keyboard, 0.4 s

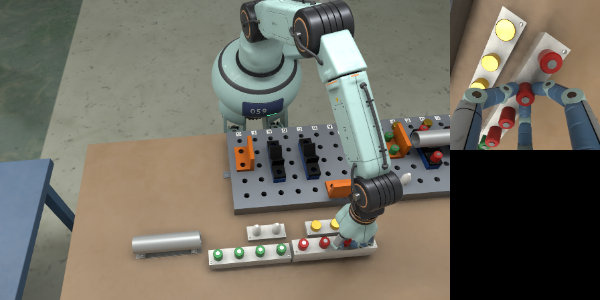R 283 888 354, 0 100 -1, 10 -1 -99, 20, tips 0 -18 146, 16 10 146, -15 9 146. Base. Camera 961, -2 81 59, 100 3 0

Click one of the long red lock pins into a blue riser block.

> r19 x15 thumb 0 3 -1 index -2 -1 -1 middle 2 -1 -1
